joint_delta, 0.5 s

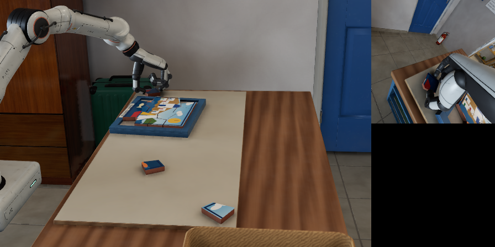R joints -66 44 64 -45 51 39, 451 707 23, 0 0 -100, 86 51 0, 32, tips 22 30 158, 23 103 160, 9 62 105, -14 57 94, -30 55 84. Torso joints 385. Base. Camera 857 -1289 697, -13 92 -37, 99 13 -3

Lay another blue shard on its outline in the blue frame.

R500500500500500500495t500503497i502493496m500500499r500501499l500501500 B500500500
